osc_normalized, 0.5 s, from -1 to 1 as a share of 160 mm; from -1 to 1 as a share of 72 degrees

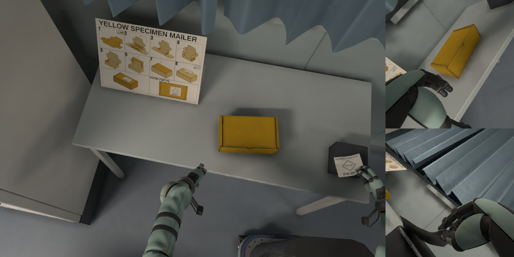R 414 -124 919, 77 30 -56, 50 26 83, 0, tips 12 38 102, 21 43 103, 4 47 105. L 340 448 927, -1 -6 -100, -92 40 -2, 60, tips 12 -3 105, 18 -75 105, 3 -76 105. Base. Camera 110 453 2070, 35 2 -94, 6 -100 0

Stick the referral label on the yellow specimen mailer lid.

[0.067, 0.062, 0.103, -0.005, 0.000, 0.000, 1.00, 0.008, -0.003, -0.003, -0.002, -0.016, -0.004, -0.001, -0.009, -0.001, 0.000, 0.000, 0.000, 0.000, 0.000, 0.000, -0.48, 0.000, 0.000, 0.000, 0.000, 0.000, 0.000, 0.000, 0.000, 0.000, 0.000, 0.000, 0.000]
